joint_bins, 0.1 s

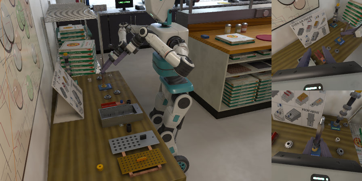R joints 93 40 -107 123 -143 71 90, 537 -118 153, 70 8 -70, 12 -99 0, 29. L joints 72 76 -40 133 -93 78 31, 450 240 346, 63 -31 -71, -44 -90 0, 50. Torso joints 376. Base. Camera 583 1548 818, -16 -87 -46, -98 20 -3

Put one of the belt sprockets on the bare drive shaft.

121 126 122 124 117 125 134 37 129 129 126 129 128 126 128 99 129 128 128 128
